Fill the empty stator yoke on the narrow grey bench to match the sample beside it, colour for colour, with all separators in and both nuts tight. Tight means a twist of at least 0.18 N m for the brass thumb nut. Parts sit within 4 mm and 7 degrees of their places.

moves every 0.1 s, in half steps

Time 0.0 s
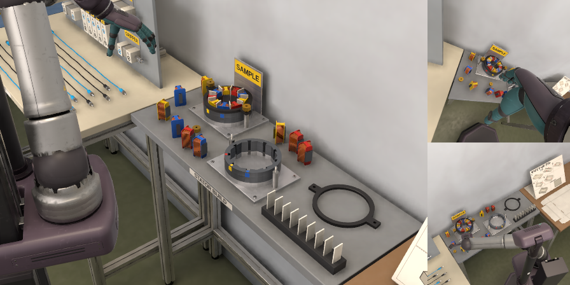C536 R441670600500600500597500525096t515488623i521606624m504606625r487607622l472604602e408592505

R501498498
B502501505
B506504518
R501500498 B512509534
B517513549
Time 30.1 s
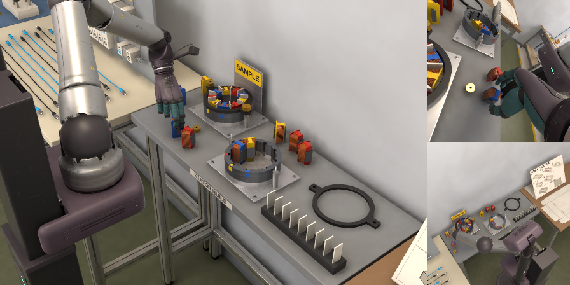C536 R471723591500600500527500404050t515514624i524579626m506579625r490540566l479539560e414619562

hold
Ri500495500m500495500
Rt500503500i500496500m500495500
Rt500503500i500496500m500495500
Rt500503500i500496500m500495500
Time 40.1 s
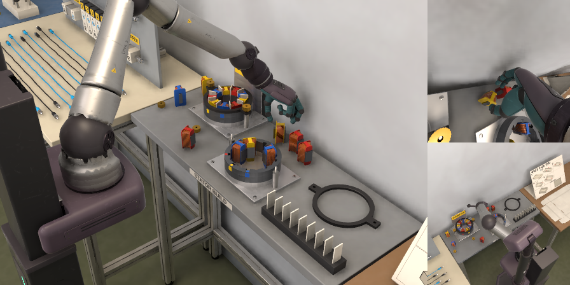C536 R549717581500600500600500492050t515515624i524579625m507579625r490540566l478539560e452614557

R497520497
R497528497500502500500
R496528496
R497520497
hold
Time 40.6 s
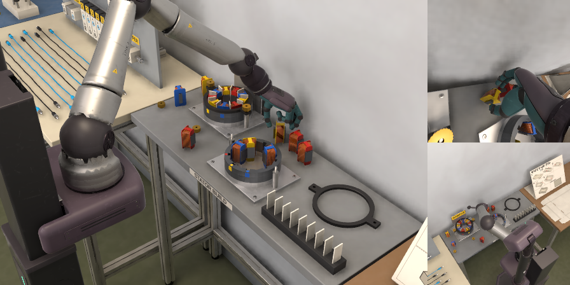C536 R548722580500600500600500491050t515515624i524579625m507579625r490540566l478539560e452617559

hold
hold
Rt500505500i500495500m500495500
hold
Ri500495500m500495500
Rt500504500i500495500m500495500
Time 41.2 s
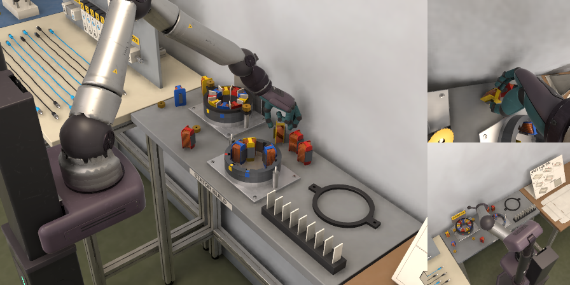C536 R548722581500600500600500491040t515519624i524574625m507574625r490540566l478539560e452618560

Ri500495500m500495500
Rt500503500i500495500m500495500
Rt500504500i500495500m500495500
Ri500495500m500495500
Rt500504500i500495500m500495500
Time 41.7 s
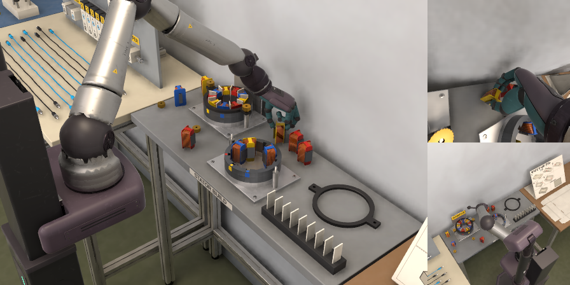C536 R548722581500600500600500491027t515524624i524566625m507566625r490540566l478539560e452618560

Rt500504500i500495500m500495500
Rt500504500i500495500m500495500
Ri500498499m500498499
Rt501511497i499496498m499495497r500500498l500500498
Rt502518495i498493497m499492496r500500497l501500497
R500496497t502520494i498491497m499491496
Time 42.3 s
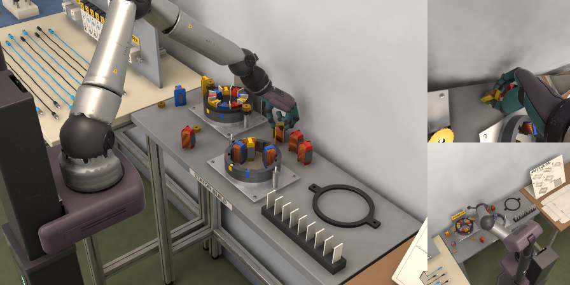C536 R548723581500600500600500491021t515527624i524563625m506563625r490540564l479539558e452618560

R500480497i499489497m500490496r500500497l501501497
R500460497r500500497
R500426497l500500498
R498400496i498490497r500500497l500500498
R495384490500498500500
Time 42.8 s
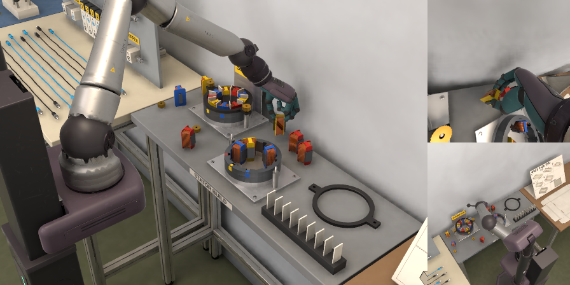C536 R548713581500600500600500492021t515527624i524563625m507563625r490540560l479540555e450612556

R486386477500492500500r500501497l500501498
R462418444499476501500
R437454411500458500500
R420482388501448501500t502519494r500501498l500501498
R413494384501444501500
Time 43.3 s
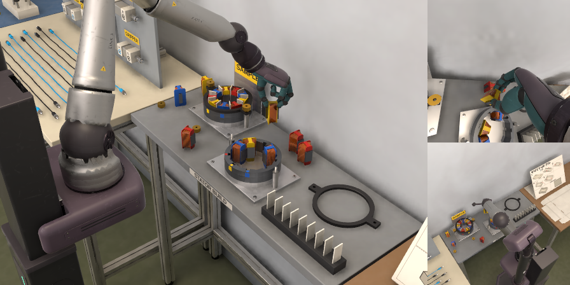C536 R539697568500600500599500512020t515527624i524563625m507563625r490541557l478541552e444595535

R422496395500450500500
R431498409500456500500r499502499
R439498421500462500500e492472383
R447498428500466500500e488480400
R451500435500468500500e484488419
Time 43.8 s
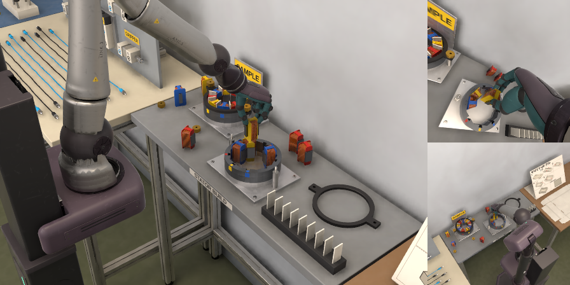C536 R524698549500600500590500543020t515527624i524563625m507563625r490543556l478542551e443585506

R456502439500470500500e482492433
R460508445500474500500e485496451
R472520459500480500500
R483528474
R494522486
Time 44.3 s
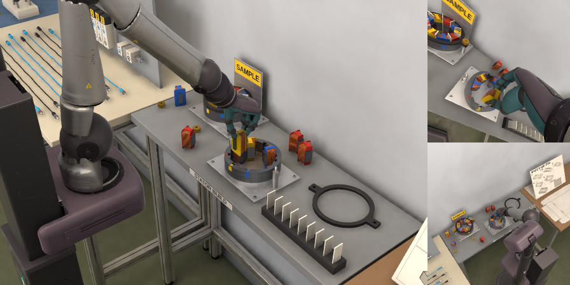C536 R517700539500600500582500557020t515527624i524563625m507563625r490543556l478542551e441584496

hold
R497502497500498500500
hold
hold
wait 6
R500500500
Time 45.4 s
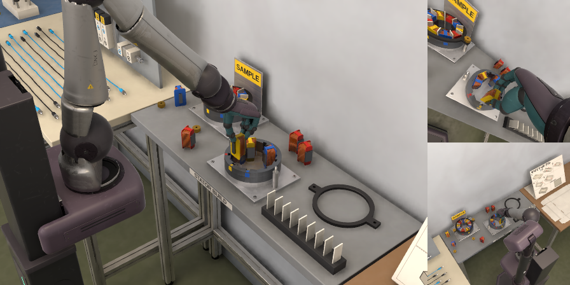C536 R516702538500600500581500559020t515527624i524563625m507563625r490543556l478542551e443584496

hold
hold
hold
R500508500
R500518500501498499500
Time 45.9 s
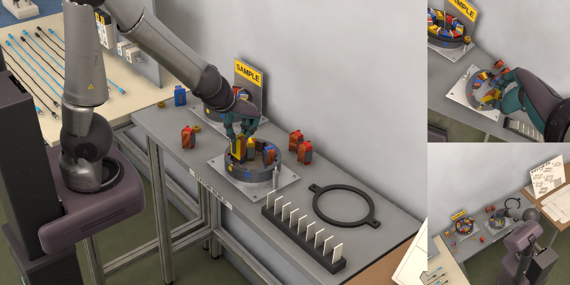C536 R516703538500600500581500559020t515527624i524563625m507563625r490543556l478542551e444584496

R500524500
R500524497
R499522499
R494528497500500503500e532508497
R494530497e523506529
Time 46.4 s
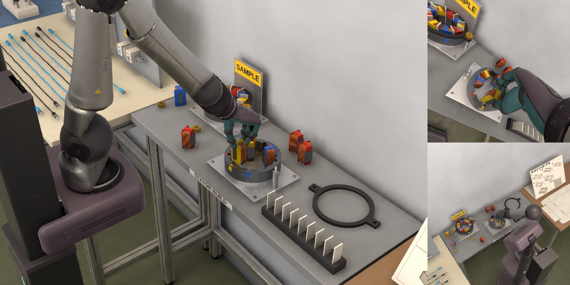C536 R517708539500600500581500559020t515527624i524563625m507563625r490543556l478542551e452586491

R497530497501500499500e515504549
R500524500e513506549
R501516499500500497500e507504534
Re504502517
R500500497
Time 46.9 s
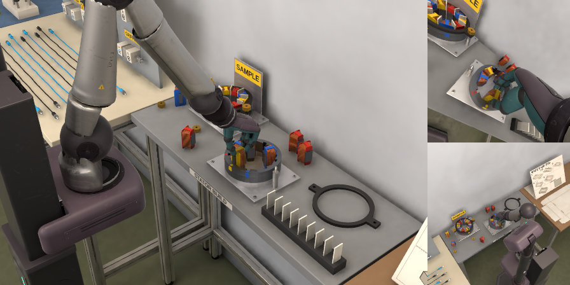C536 R516713539500600501580500559020t515527624i524563625m507563625r490543556l478542551e454587499

hold
hold
hold
R499512499
R499524499
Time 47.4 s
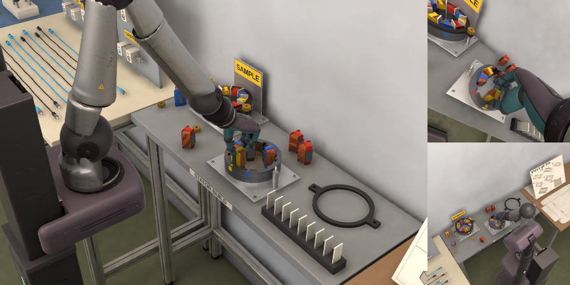C536 R516714538500600501581500559020t515527624i524563625m507563625r490543556l478542551e455587500

R499536499
R499534499
R499524499t501519494m499491497
hold
hold
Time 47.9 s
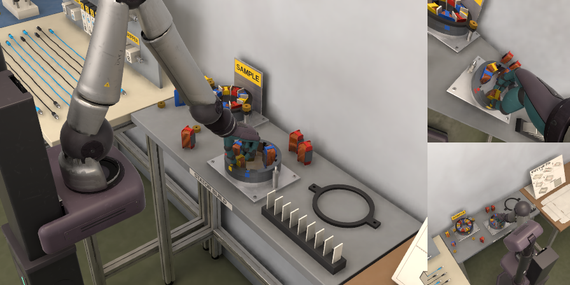C536 R516720539500600501580500559020t514527624i524563625m507563625r490543556l478542551e460589506

hold
R500500497t502515496i499493498m499493497
Rt501505499i500498499m500498499
Rt500499500i500501500m500501500
R499500499t500497500i500503500m500503500
Rt500495500i500505500m500505500
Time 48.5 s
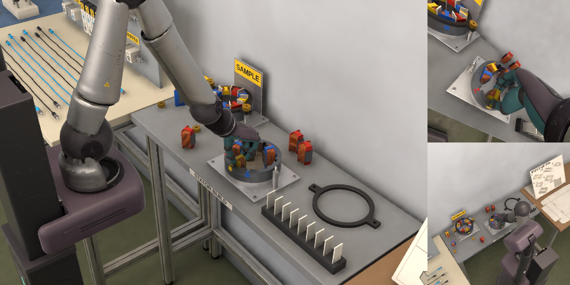C536 R516720538500600501580500559023t515526624i524564625m507564625r490543556l478542551e460589506

Rt500486500i500516500m500516500r500498504l500499504
Rt500484500i500513500m500513500l500499503
Rt501485500r500498507l501498506
Rt501496500r500500504l501499503
Rt500503500r500500502l500500503
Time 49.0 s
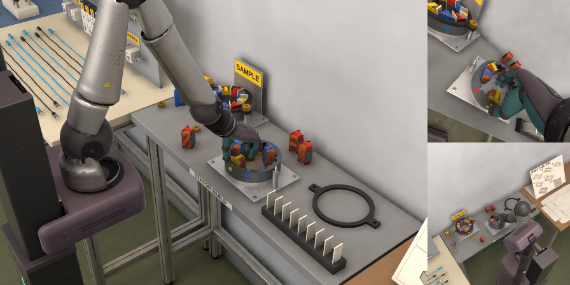C536 R516720539500600500580500559055t515509624i524579625m507579625r490541562l478539556e460589507

R499496499t500506500r500500502l500500502
R499482499
R496462502500502500500r500500502
R486440512500514500500r500500502l501500501
R473426524499524499500
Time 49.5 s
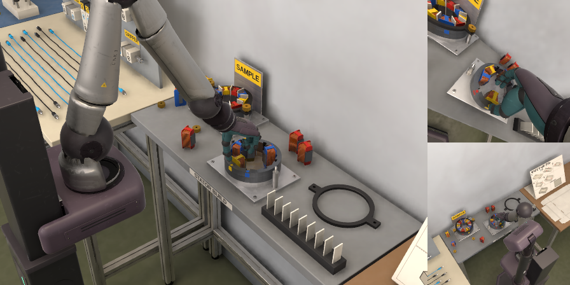C536 R516715539500600501582500557049t515515624i524579625m507579625r490541565l478539559e455587503

R468444530500526500500
R472470526500522500500
R478490518501518501500
R484498515500514500500
R485498514500514500500
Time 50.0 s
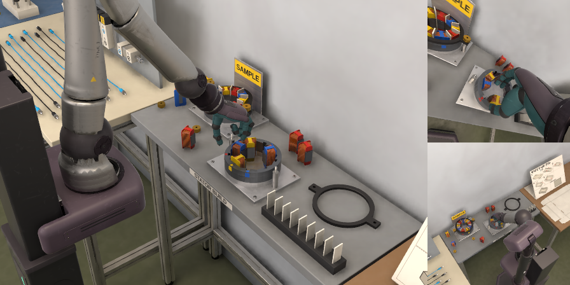C536 R510708544500600501590500543049t515515624i524579625m506579625r490541566l479539559e440585508

R485498514500514500500
R485498514500514500500
R485498514500512500500
R485498514500512500500
R485498514500512500500
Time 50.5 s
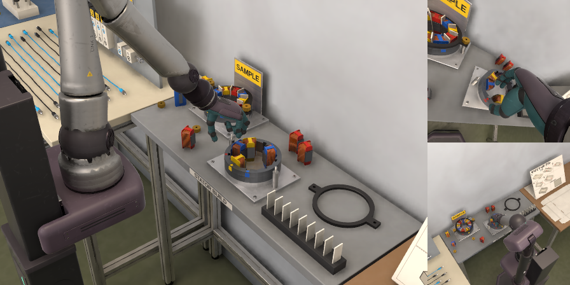C536 R508708547500600500594500535049t515515624i524579625m506579625r490541566l479539559e433586516

R485498514500514500500
R485498514500514500500
R485500514500514500500
R484500515500514500500
R470500530500526500500
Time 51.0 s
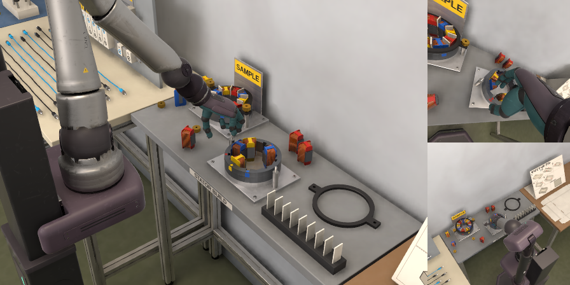C536 R504708551500600500597500525049t515515624i524579625m506579625r490541566l479539559e425588523

R453498546500542500500
R438498563499556499500
R422498578499570499500
R411500590500582500500
R411514587500582500500e492526541
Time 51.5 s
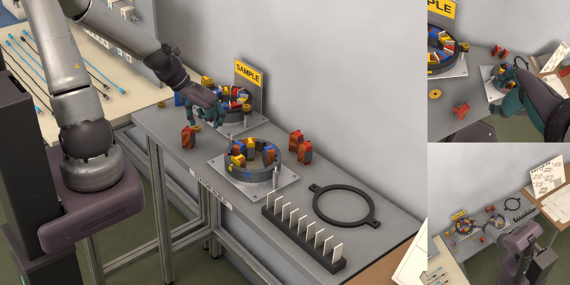C536 R493708563500600500599500489049t515515624i524579625m506579625r490541566l479539559e407596534

R423532576500572500500e527524551
R449546551500550500500e540522552
R473552527e539518543
R490538508500510503500
R497520500
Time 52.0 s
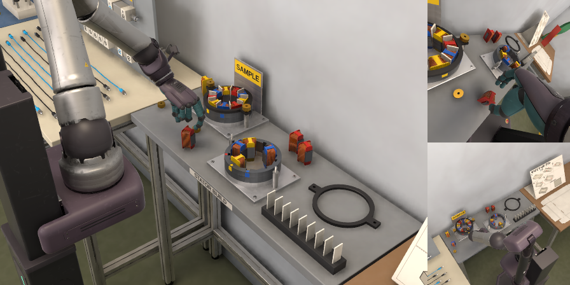C536 R480716576501600500586499450049t515515624i524579625m506579625r490541566l479539559e413601543

R500506497
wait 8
R500498497
hold
hold
R500508497
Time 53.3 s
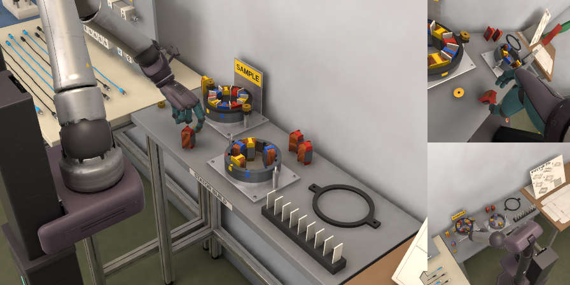C536 R480717576500600500586500450049t515515624i524579625m506579625r490541566l479539559e413601544

R500520497e509506514
R501528496e514510518
R503528497e514510518
R501520496e508508512
R500510497e505504507
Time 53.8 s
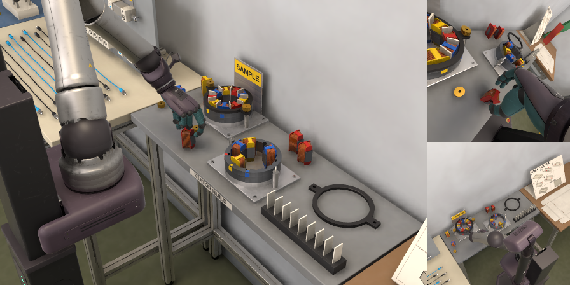C536 R481722576500600500586500450049t515515624i524579625m506579625r490541566l479539559e416603547

hold
hold
hold
Rt500505500i500495500m500495500
hold
Ri500495500m500495500
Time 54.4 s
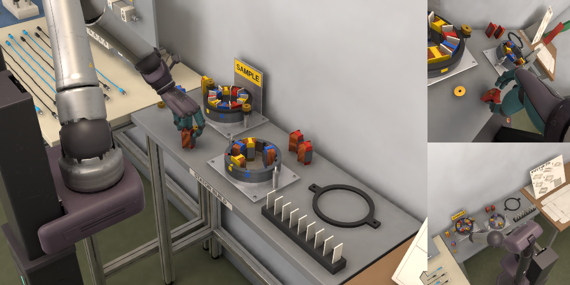C536 R480723576500600500586500450041t515519624i524575625m506575625r490541566l479539559e416603547

Rt500503500i500495500m500495500
Rt500503500i500495500m500495500
Rt500503500i500495500m500495500
Rt500503500i500495500m500495500
Rt500503500i500495500m500495500
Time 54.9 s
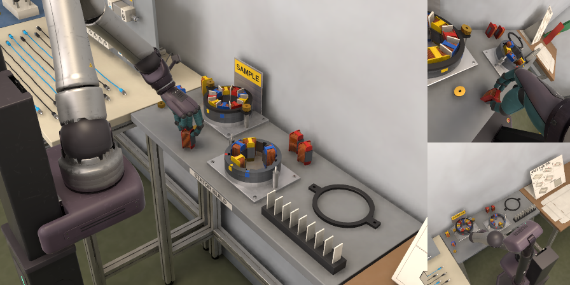C536 R480722576500600500586500450030t515523624i524567625m506567625r490541566l479539559e416603547

Rt500504500i500495500m500495500
Ri500495500m500495500
Rt499504500i500495500m500495500
Rt499500500i500499500m500499500
Rt500508498i499497499m500496498r500500499l500500499
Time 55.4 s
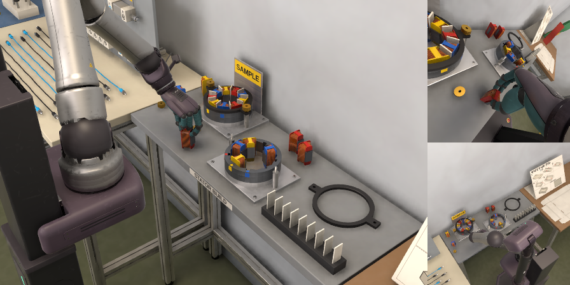C536 R481722576500600500586500450024t515525624i524563626m507564626r490541566l479539559e416603547

Rt502516496i499494497m499493496r500500497l500500497
Rt502520494i498491496m499490495
Ri499491497r500500497
Ri499490497m500489495r500500497l501501498e511494497
Rt502519495l501501498e535486491
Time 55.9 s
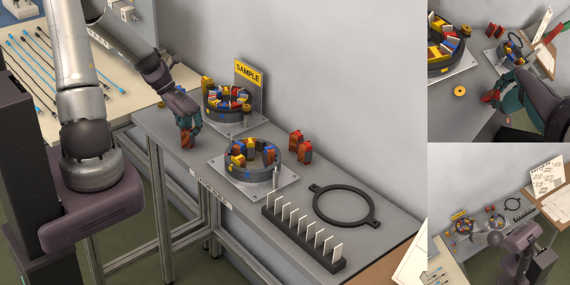C536 R480723576500600500586500450021t515527624i524562625m507564626r490541561l479540555e416603547

Rr500500497l501501498e556480486
Rm499488495l500500498e567480482
Rr500501497l500500498e570482482
Re570484482
Rr500501498l500501498e571488483
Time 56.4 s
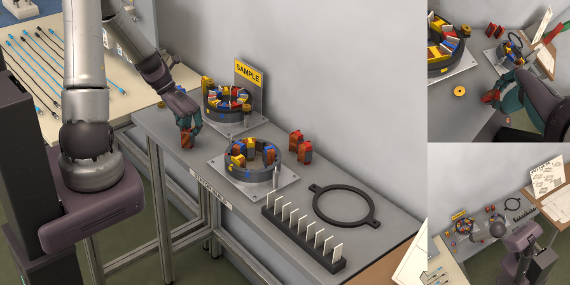C536 R480723576500600500586500450021t515527624i524562625m506564626r490541558l478541553e429599543

Re571492481
Re571494481
Rr500501499e571498481
Re571500483
Re573504482
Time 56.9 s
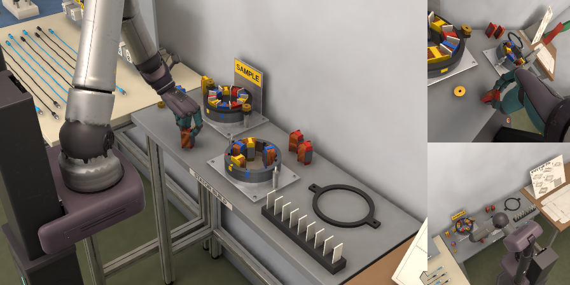C536 R480723576500600500586500450021t515527624i524562625m506564626r490542556l478541551e445598539

Re573508482
Re574512480
Re577516480
Re580520480
Re582526480
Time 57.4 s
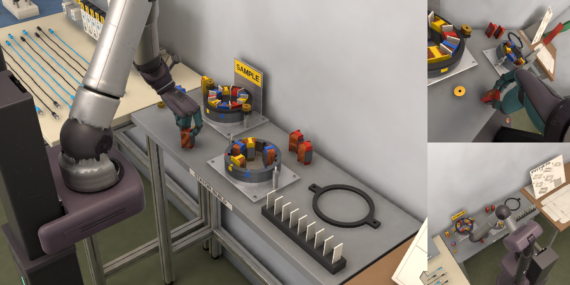C536 R480723576500600500586500450021t515527624i524562625m506564626r490542556l478541551e461600535

Re584530479
Re587538478
Re587546478
Re589554478
R499494499e582554477
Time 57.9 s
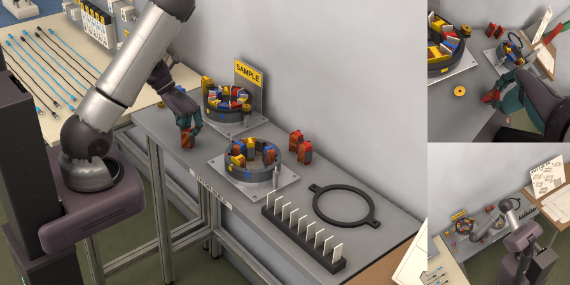C536 R480723576500600500586500450021t515527624i524562625m506564626r490542556l478541551e479609531

R500478497e552530475
R500456497e517498469
R500424497t503519495i498491498
R500396497500496500500
R507384493500488500500
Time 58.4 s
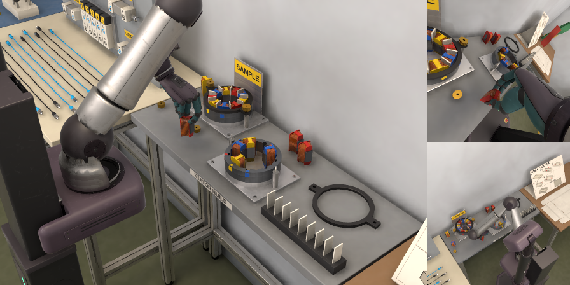C536 R481709576500600500587500451021t516527624i524562626m506562625r490542556l478541551e483607523

R515390484500476500500e470444411
R535424467500448500500e478454386
R554460452500424500500
R564486444500410500500
R564494444501408499500
